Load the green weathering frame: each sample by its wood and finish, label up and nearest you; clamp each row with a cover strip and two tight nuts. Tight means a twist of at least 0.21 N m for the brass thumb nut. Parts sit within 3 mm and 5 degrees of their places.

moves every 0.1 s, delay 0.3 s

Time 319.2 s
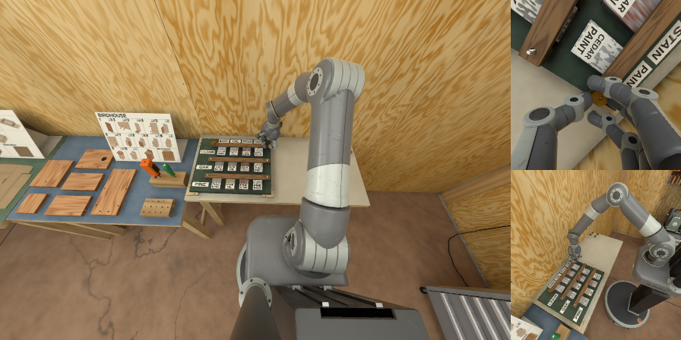C560 R522704413496600507454492588019t500484674i530497673m500527679r470498672e545563343

R496499502500514500500
R496499502500509501500i500499500m500478493
hold
hold
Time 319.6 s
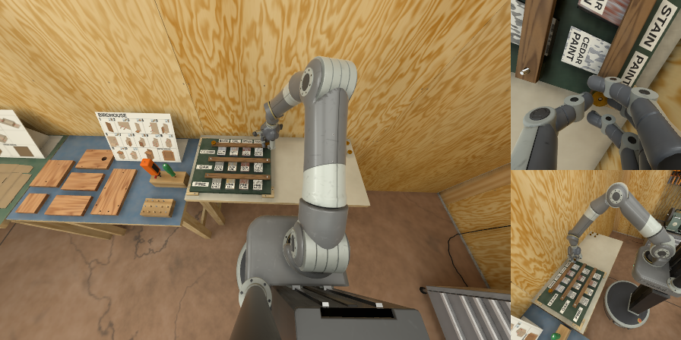C560 R521704413498600508478492597020t500484674i530497673m500527679r470497672e541562343

R497499502501506500500
R497499502501512500500
R496499502500515500500
R497499503500516500500
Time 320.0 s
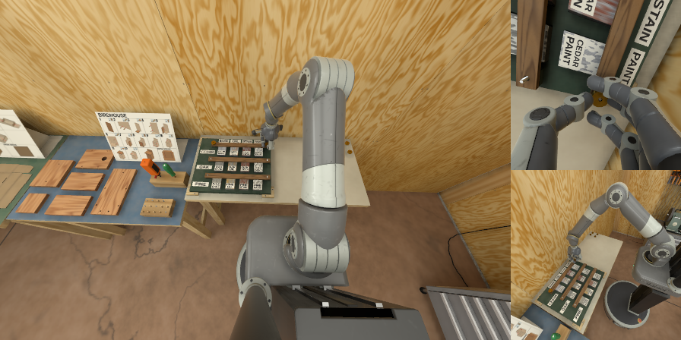C560 R521704413498600508482492598020t500484674i530496673m500527679r470497672e540562343

R497499503500517500500m500476492
R496499503501516500500
R495499503501510500500i500499500r500499500
hold
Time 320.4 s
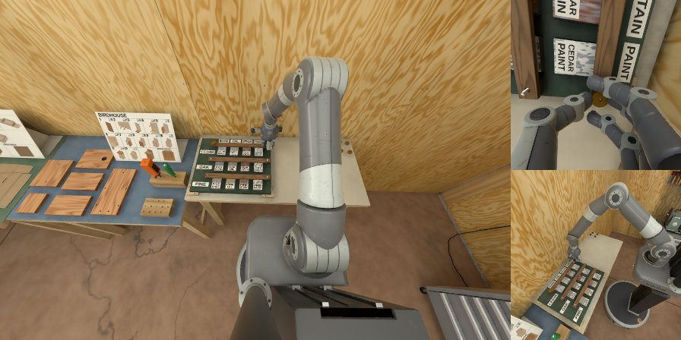C560 R521704413500600508503492600020t500484674i530496673m500528679r470497672e535562343

hold
R496499503500506500500
R495499504500512500500
R495499504501515500500t500518492m500477491
